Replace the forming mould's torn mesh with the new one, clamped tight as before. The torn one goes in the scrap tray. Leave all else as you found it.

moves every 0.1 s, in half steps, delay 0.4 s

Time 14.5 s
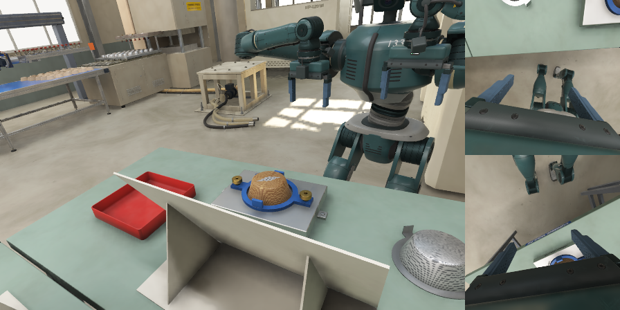C527 R555568459500600500568500426110e511523520 L605558413500600500433500574110e666520373

hold
B503498505
B512493519
B523487537
B532482552
B538479560
B539478561
B535480556
B527484545
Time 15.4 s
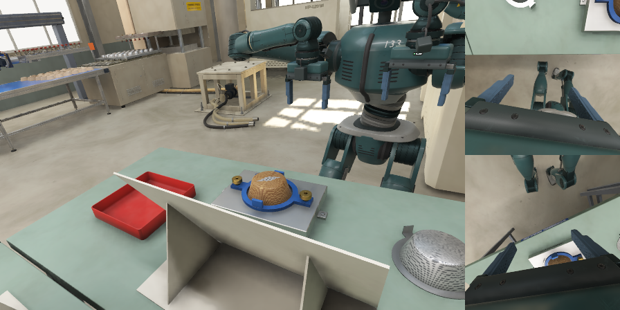C527 R550568451500600500573500432110e505523512 L604558410500600500427500568110e668520374

B517490529
B507496512
hold
hold
hold
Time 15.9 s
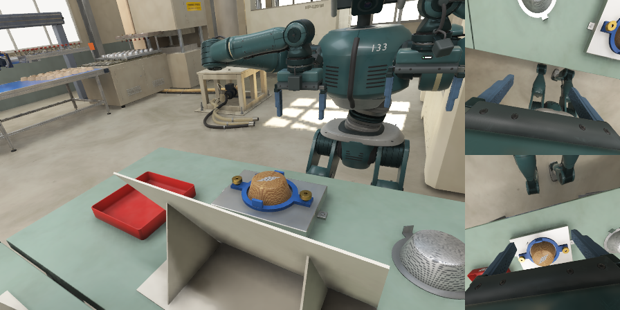C527 R541568430500600500585500448110e484523478 L602559400500600500415500552110e672520378

hold
R498500500500502500500 L498500500500502500500
R494502500500514500500 L494502500500508500500
R488506497500528500494 L486506497500518500495
R478510493500554500500 L474512496500536500500
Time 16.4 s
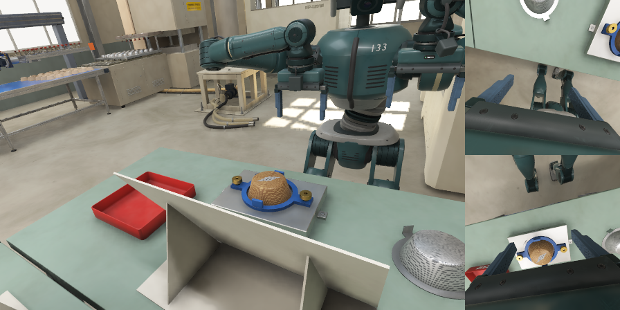C527 R541568429500600500586500449110e482523475 L603558399500600500414500552110e673520378

R469514490500578500489 L462518493500552500492
R461516489500594500500 L450522493500568500500
R457518489500604500495e490498525 L442526492500580500494
R457520487500608500500e490496525 L439528490500586500500e441516486
R457520487500606500494e490500523 L439528490500586502495e443516490
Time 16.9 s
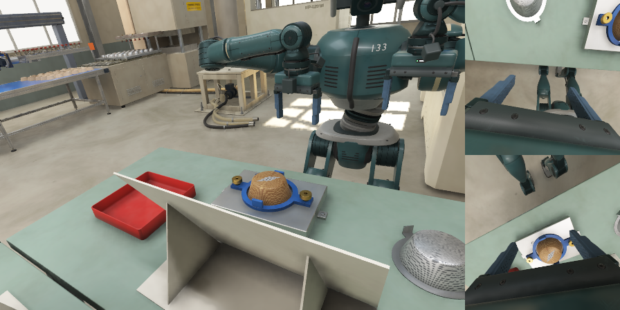C527 R537569428500600500566500425099e481524476 L598560399500600500427500568100e669521377

R457518487500606500500e493502522 L439526490500586502500e443520490
R457518487500608500495e493502520 L439526490500586502494e440520494
R457518487500608500500e493504518 L439528490500586502500
R457518489500606500495e493504518 L438528492498586502495
R457520489500606500500e495504514 L438528492498586502500
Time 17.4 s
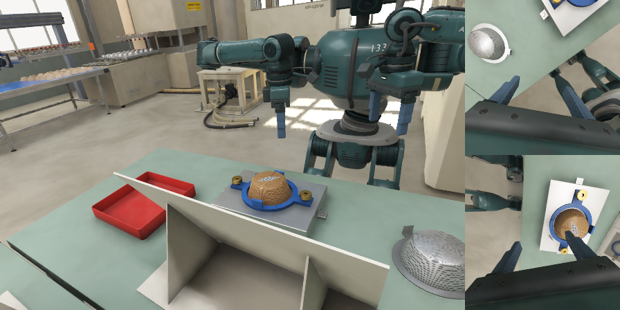C527 R526575425500600501475500403087e479524483 L582568396500600500494500600088e654525373

R457520487500608500494e495504512 L439528490500586500494
R457518487500608500500e495506512 L441528490500586500500
R457518487500606500495e497504508 L439528490500586502494
R457520489500606500500e497502508 L439526490498586502500
R457518489500608500495 L439526490498588502495
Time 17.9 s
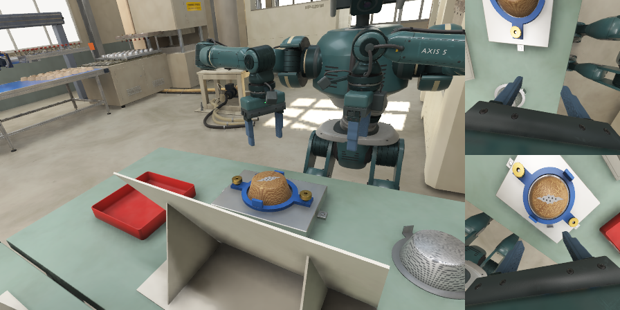C527 R514580422500600500404500471073e477525487 L566576394500600500569500573073e638531372

R457518487500608500500 L438526492500588502500
R457520487500606500494 L438528492500586502494
R461522489500606500500 L445530490500586502500e455510519
R466524492500608500495e500502498 L452532493500586502495e461508517
R474528492502608500500e500502496 L464534494498586502500e471514516
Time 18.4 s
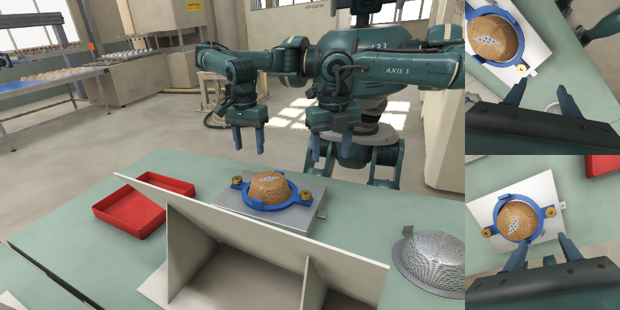C527 R503584419500600500419500558061e476526489 L551582392501600500600499508060e623536375

R480530493500606500495e500504496 L476536496498584502496e481518509
R488534497500600498500e500506496 L486534497500574502500e492516503
R494532500500588498500 L494530500500562502500
R498524498500564500500 L498522500500544502500
R498516498500540500500 L500512498500526500500
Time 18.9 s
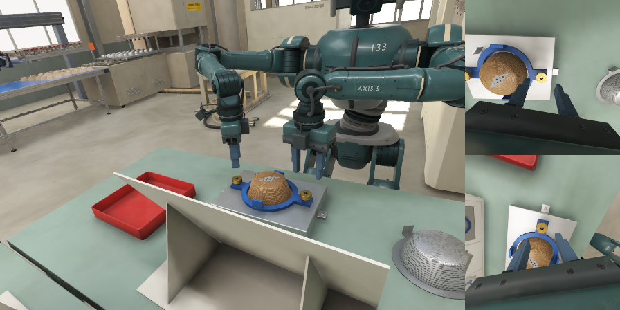C527 R493592416500600500517500599046e476527489 L536592390501600500568500427045e611540380

R500506500500520500500 L500506498500512500500
hold
hold
R500500500
R500502500500500500496 L500502500500500500496
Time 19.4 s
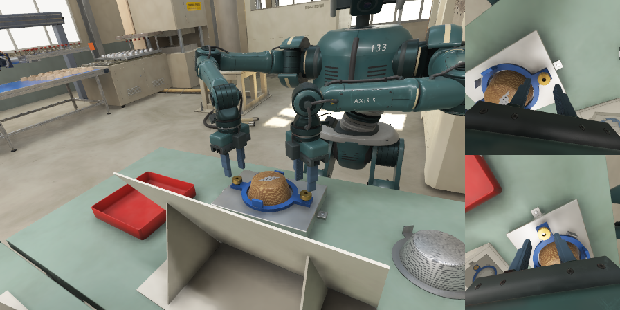C527 R491598415500600500571500571045e476529488 L535598389500600500531500405045e610543381

R500512500500504500500 L502512500500504500500
R502522502500508500500 L502524498500508500497
R504534500500512500500 L502532496500510500500
R502538500500514500500 L502536496500512500500
R500534500500512500500 L502534498500512500500
R500524502500510500500 L500526498500510500500
